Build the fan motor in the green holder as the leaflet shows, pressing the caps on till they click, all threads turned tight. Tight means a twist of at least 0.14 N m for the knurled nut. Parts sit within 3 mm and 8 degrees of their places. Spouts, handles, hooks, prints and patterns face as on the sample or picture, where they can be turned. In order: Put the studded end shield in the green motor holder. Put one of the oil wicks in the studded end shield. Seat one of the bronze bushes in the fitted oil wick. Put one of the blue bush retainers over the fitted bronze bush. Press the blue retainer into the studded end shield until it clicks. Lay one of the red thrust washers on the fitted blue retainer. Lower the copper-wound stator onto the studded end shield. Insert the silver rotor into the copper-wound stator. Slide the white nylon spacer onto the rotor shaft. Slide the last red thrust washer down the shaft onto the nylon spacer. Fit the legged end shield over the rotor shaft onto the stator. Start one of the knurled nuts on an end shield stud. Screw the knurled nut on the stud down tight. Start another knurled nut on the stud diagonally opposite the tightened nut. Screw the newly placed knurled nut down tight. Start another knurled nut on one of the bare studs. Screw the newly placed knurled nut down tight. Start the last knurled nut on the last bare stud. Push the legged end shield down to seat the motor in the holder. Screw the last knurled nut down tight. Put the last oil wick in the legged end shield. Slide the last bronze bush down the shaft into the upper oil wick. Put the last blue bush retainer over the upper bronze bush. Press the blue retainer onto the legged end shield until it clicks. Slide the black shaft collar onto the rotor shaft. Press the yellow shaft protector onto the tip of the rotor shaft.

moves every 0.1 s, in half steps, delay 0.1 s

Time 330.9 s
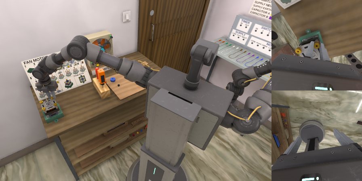C542 R645718435500600500581500442110e683602420 L366711457500600500600500495028e430613452

hold
L500500500500492500500
L501500502500454500500
L500500500501412502500
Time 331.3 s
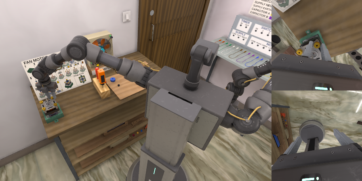C542 R645718435500600500581500442110e683602420 L365711457501600500600499495029e430613451

L500500500500388500500
L499498498500384500500
L500500500500384500500
L500500500500386500500
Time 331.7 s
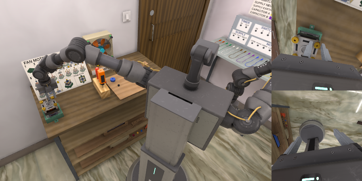C542 R645718435500600500581500442110e683602420 L365711457500600500574500567029e429614447

L500500500500386500500
L500500500500384500500
L500500500500386500500
L500500500500386500500
